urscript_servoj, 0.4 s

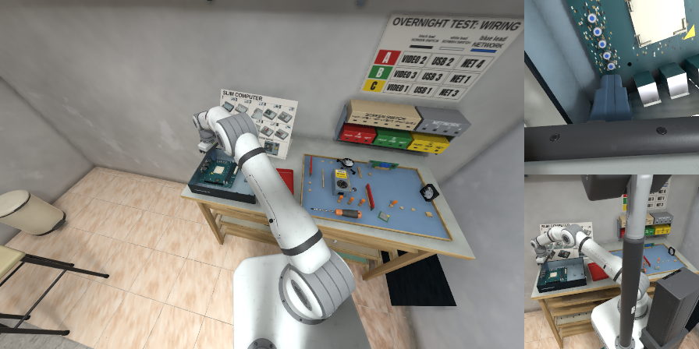R joints -26 60 59 0 62 150, 692 313 884, -1 0 -100, -83 56 1, 0. Torso joints 505. Base. Camera -1 141 1536, 64 -8 -76, -12 -99 0
servoj([-0.4585, 1.0388, 1.0264, 0.0025, 1.0843, 2.6258])
rq_move(255)
set_torso([0.505])
set_base([0.000, 0.000, 0.0000])

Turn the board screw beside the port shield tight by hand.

servoj([-0.4580, 1.0420, 1.0317, -0.0025, 1.0708, 2.9113])
set_base([0.000, 0.000, -0.0001])
